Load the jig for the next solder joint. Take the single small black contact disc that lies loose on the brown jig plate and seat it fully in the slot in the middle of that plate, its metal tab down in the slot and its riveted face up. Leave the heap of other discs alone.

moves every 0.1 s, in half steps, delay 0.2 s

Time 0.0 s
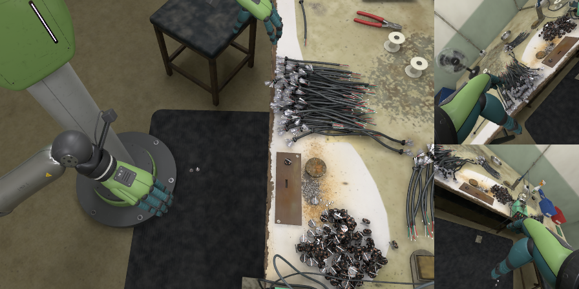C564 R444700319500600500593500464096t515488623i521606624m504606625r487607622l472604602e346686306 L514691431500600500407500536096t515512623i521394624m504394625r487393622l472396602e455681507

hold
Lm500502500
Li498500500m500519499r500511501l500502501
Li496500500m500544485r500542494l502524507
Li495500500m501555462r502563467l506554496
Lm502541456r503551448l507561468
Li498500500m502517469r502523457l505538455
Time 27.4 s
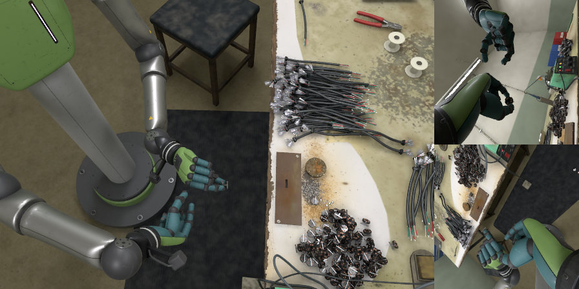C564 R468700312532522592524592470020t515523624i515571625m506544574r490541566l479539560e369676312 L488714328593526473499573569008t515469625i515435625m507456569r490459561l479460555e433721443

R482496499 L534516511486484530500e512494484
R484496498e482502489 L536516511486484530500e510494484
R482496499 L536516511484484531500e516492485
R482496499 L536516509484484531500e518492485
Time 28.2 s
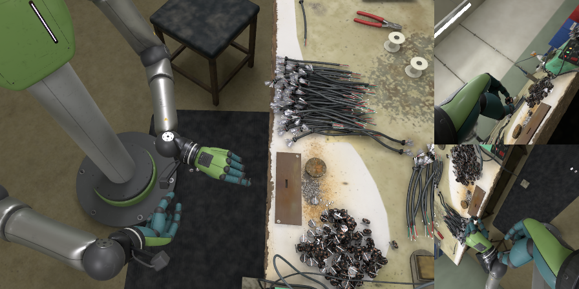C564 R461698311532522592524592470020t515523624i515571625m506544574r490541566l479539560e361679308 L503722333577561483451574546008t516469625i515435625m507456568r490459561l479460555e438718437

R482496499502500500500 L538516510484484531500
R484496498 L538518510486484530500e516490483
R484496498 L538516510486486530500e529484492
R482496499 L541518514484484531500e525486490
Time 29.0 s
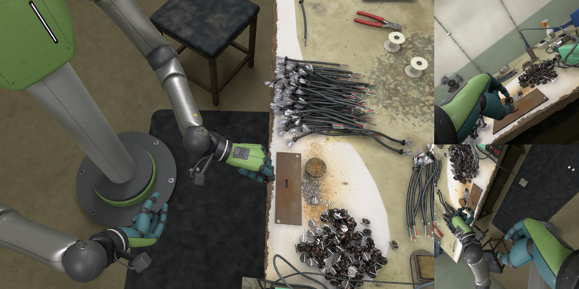C564 R453696311532521592524592470020t515523624i515571625m506544574r490541566l479539560e354682306 L519731338546587481414549516008t516469625i515435625m507456568r490459561l479460555e445714431

R482496499 L538522512484484531500
R482496499 L538522512486484530500
R482496499 L539526514486484530500
R482496499 L538528512486486528500
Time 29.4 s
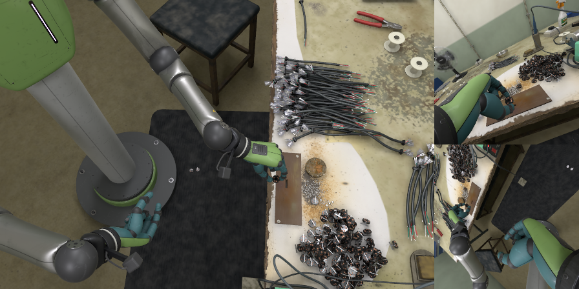C564 R449696311532521592524592470020t515523624i515571625m506544574r490541566l479539560e350683305 L526736340527593475404529501008t516469625i515435625m507456568r490459561l479460555e447711427

R484496498 L532534511487488524500
R488496498 L526538508491490520500
R492498499 L515536506494494511500e514490498
R494498499 L505528503e511496508
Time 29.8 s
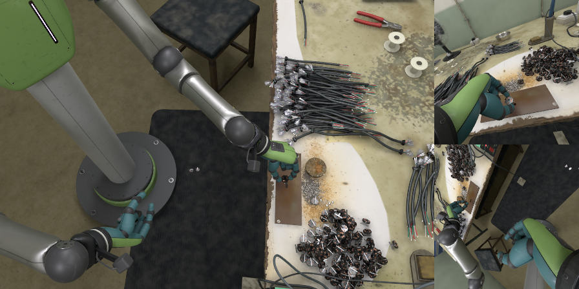C564 R445695310532521592524592470020t515523624i515571625m506544574r490541566l479539560e347684305 L534743342510594467401507489008t516469625i515435625m507456568r490459561l479460555e451708423

L500516502e507498507
hold
hold
hold
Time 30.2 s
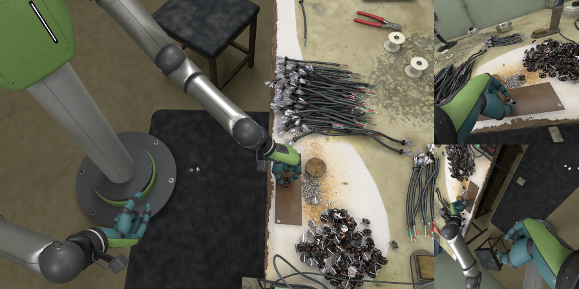C564 R444694310532521592524592470020t515523624i515571625m506544574r490541566l479539560e345685304 L536749343506593465401502486008t516469625i515435625m507456568r490459561l479460555e453706423

L500504500
L500508500500502498500
L500512500500504498500
L502514500500506498500
L502514500
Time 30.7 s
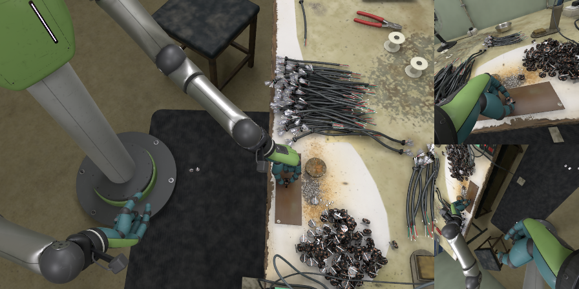C564 R444694310532521592524592470020t515523624i515571625m506544574r490541566l479539560e345684304 L536750343507593465401502487008t516469625i515435625m507456568r490459561l479460555e453707423

L500514502
L500510500
L500506500
hold
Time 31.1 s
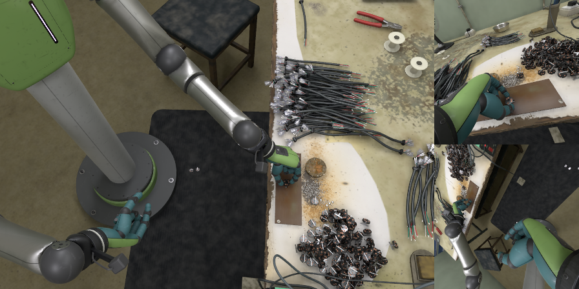C564 R444694310532521592524592470020t515523624i515571625m506544574r490541566l479539560e345684304 L536753343507593465401503489008t516469625i515435625m507456568r490459561l479460555e453707424

hold
L500500500
hold
Lt499495499
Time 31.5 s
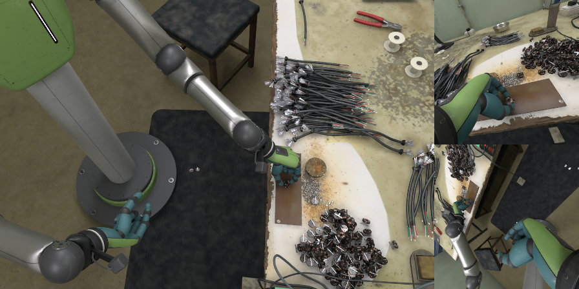C564 R444694310532521592524592470020t515523624i515571625m506544574r490541566l479539560e345684304 L536753343507593464401503489008t516469625i515435625m507456568r490459561l479460555e453707424

hold
L500502500t499497499i500503499
L500504500t500499500i500501500
L500506500t500501500i500499500
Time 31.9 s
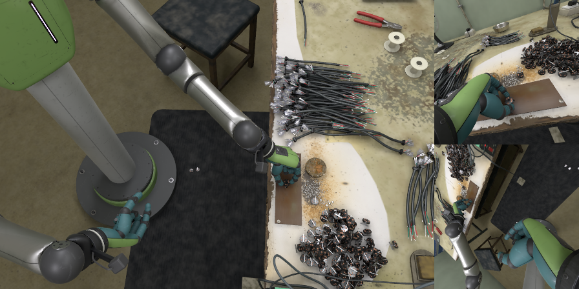C564 R444694310532521592524592470020t515523624i515571625m506544574r490541566l479539560e345684304 L536753343507593465401503489008t516469625i515435625m507456568r490459561l479460555e453707424

Lt500502500i500499500
Lt500503500i500498500
Lt500504500i500498500
Lt500510500i500494500m500500502r500500501l500500501
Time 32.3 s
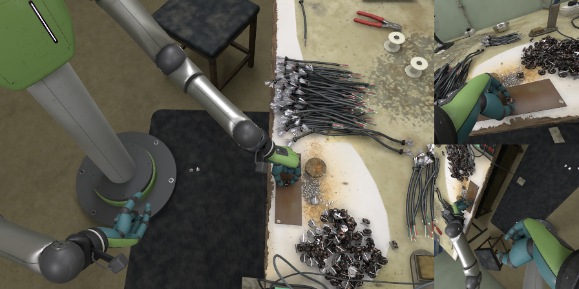C564 R444694310532521592524592470020t515523624i515571625m506544574r490541566l479539560e345684304 L536753343507593464401503489009t516469625i515434626m507456568r490459561l479460555e453707424

Lt499511500i500495500r500500502l500500502
Lt499511500i500498500
Lt498509500m499500504r500500502l500500502
Lr500500502
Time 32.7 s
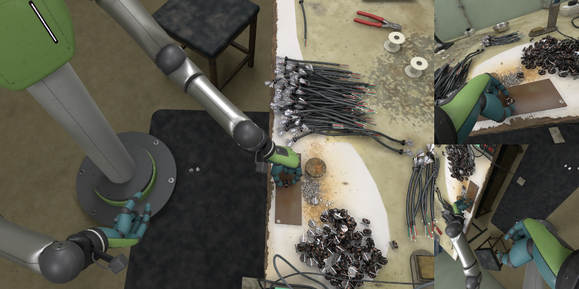C564 R444694310532521592524592470020t515523624i515571625m506544574r490541566l479539560e345684304 L536753343507593464401503489017t517474624i515429626m507456570r490459562l478460556e453707424

Lt498505501r500500502l500500502
Lt498504501l501500501
L498504500t497503501m500500501r500501501l501500501
hold
Lt497502501
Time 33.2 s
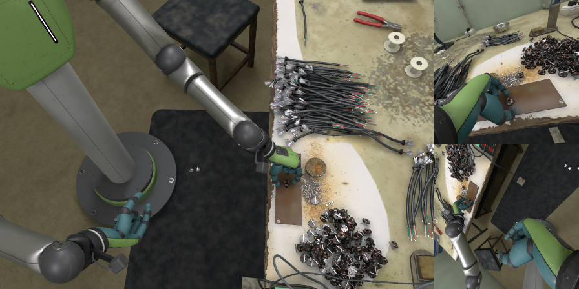C564 R444694310532521592524592470020t515523624i515571625m506544574r490541566l479539560e345684304 L536753343507593464401503489022t516480624i515429626m506456574r490459565l479461559e453707423

L498498502
L497482505t497501500
L494464517
L490452542t501497500
L488448565t502497500
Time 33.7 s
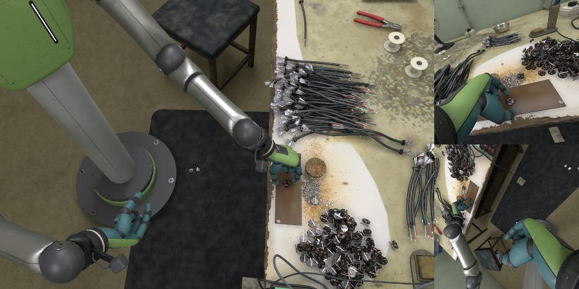C564 R444694310532521592524592470020t515523624i515571625m506544574r490541566l479539560e345684304 L535750344507593465401503489023t513481625i515429626m506456574r490460566l479461559e453707424

L485452573
L484456571
L486464565
L488470554
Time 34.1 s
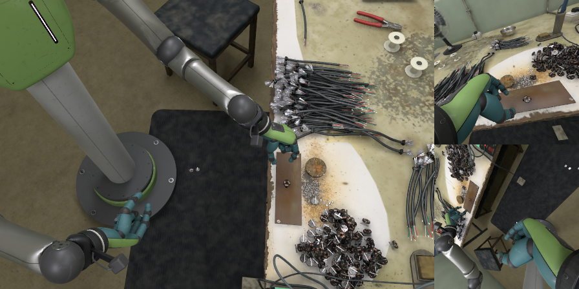C564 R444694310532521592524592470020t515523624i515571625m506544574r490541566l479539560e345684304 L533739357507593465401503489020t515478625i515429626m506456574r490460566l479461559e451711436

L493480535500500500500e501502536
L497488519
hold
hold
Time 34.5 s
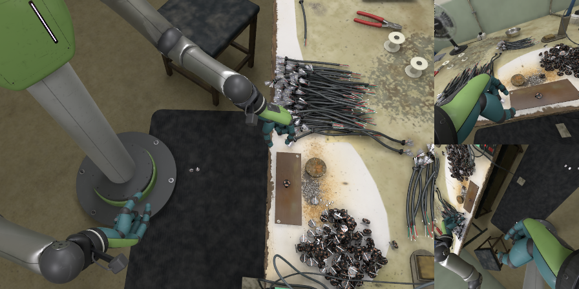C564 R444694310532521592524592470020t515523624i515571625m506544574r490541566l479539560e345684304 L530734368507593465401504489020t515478625i515429626m506456574r490460566l479461559e450713446

L500500500
hold
hold
hold
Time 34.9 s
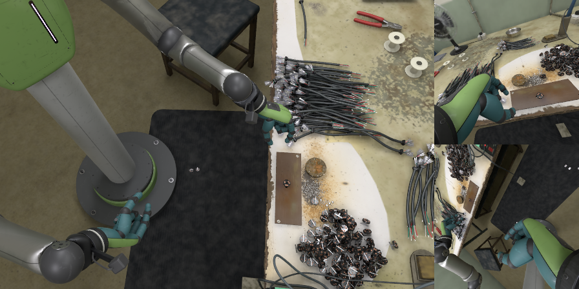C564 R444694310532521592524592470020t515523624i515571625m506544574r490541566l479539560e345685304 L530733368507593464401503489020t515478625i515429626m506456574r490460566l479461559e451713447

hold
hold
hold
hold
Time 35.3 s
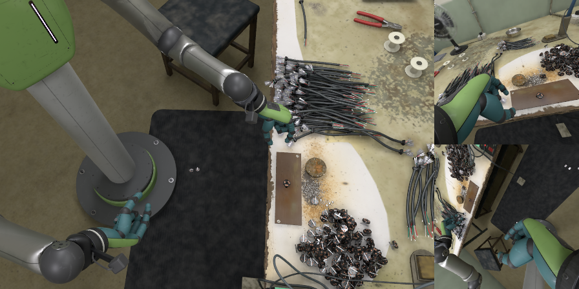C564 R444694310532521592524592470020t515523624i515571625m506544574r490541566l479539560e345684304 L530733368507593465401503489020t515478625i515429626m506456574r490460566l479461559e451713447

done
